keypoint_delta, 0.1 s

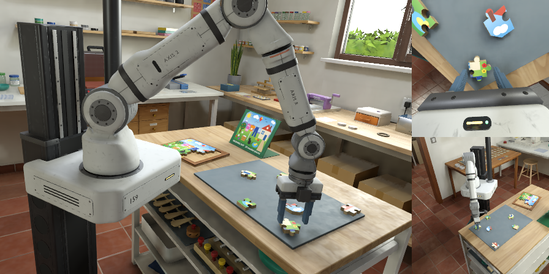R 280 465 745, 0 100 0, 100 0 7, 61. Base. Camera 507, 2 31 95, 100 -8 0

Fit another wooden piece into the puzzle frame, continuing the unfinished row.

R500510500 B500500500
